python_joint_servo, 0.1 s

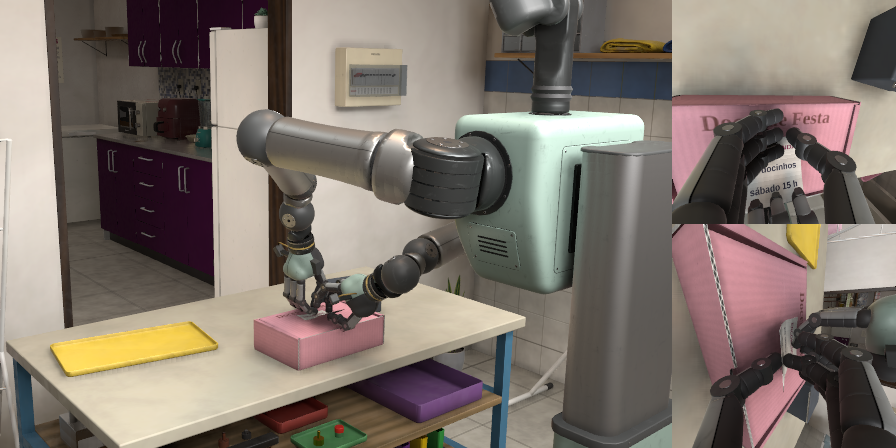R joints 61 17 -100 109 -11 -88 109, 540 63 944, 84 7 -54, 54 4 84, 0, tips 0 -10 143, 23 25 147, 0 6 141, -23 24 146. L joints 99 19 -121 82 -47 12 -114, 623 57 938, 12 -25 -96, -2 -97 25, 2, tips 0 12 145, 23 -10 147, 0 -8 146, -23 -5 144. Torso joints 799. Base. Camera -703 1094 1484, 75 -63 -21, -64 -77 1
right.servo_j([1.071, 0.289, -1.752, 1.902, -0.193, -1.532, 1.901])
right.gripper.move(0.000)
right.move_thumb(0.000, -0.010, 0.143)
right.move_index(0.023, 0.025, 0.147)
right.move_middle(0.000, 0.006, 0.141)
right.move_ring(-0.023, 0.024, 0.146)
left.servo_j([1.728, 0.339, -2.105, 1.432, -0.823, 0.211, -1.985])
left.gripper.move(0.002)
left.move_thumb(0.000, 0.012, 0.145)
left.move_index(0.023, -0.010, 0.147)
left.move_middle(0.000, -0.008, 0.146)
left.move_ring(-0.023, -0.005, 0.144)
torso.move(0.799)
base.move(0.000, 0.000, 0.000)

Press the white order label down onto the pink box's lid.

right.servo_j([1.069, 0.290, -1.747, 1.901, -0.194, -1.531, 1.897])
right.gripper.move(0.005)
right.move_thumb(0.000, -0.014, 0.145)
right.move_index(0.023, 0.024, 0.146)
right.move_middle(0.000, 0.009, 0.141)
left.servo_j([1.715, 0.335, -2.108, 1.429, -0.813, 0.199, -1.984])
left.gripper.move(0.006)
left.move_thumb(0.000, 0.011, 0.145)
left.move_index(0.023, -0.010, 0.148)
left.move_middle(0.000, -0.012, 0.149)
left.move_ring(-0.023, -0.016, 0.150)
